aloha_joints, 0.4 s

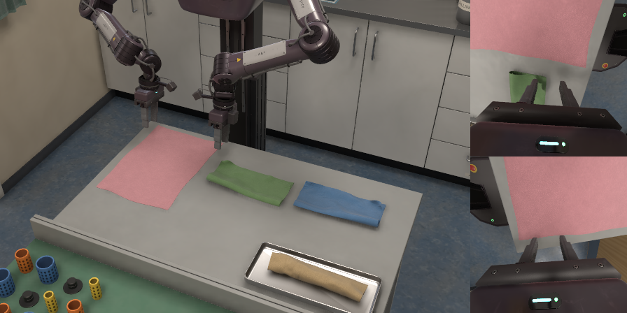R joints 19 44 -56 114 -73 -59 43, 324 -142 909, 18 0 -98, 98 0 18, 44. L joints 64 40 -108 114 -60 -41 66, 335 127 910, 18 0 -98, -98 0 -18, 44. Torso joints 905. Base. Camera 1716 819 2069, -71 -33 -62, -41 91 -1
[1.118, 0.705, -1.885, 1.990, -1.040, -0.722, 1.159, 0.40, 0.324, 0.763, -0.986, 1.998, -1.274, -1.025, 0.747, 0.40, 0.905, 0.000, 0.000, 0.000]

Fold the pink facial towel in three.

[1.118, 0.683, -1.894, 1.990, -1.049, -0.722, 1.126, 0.40, 0.328, 0.770, -1.001, 2.006, -1.275, -1.016, 0.701, 0.40, 0.905, 0.000, 0.000, 0.000]
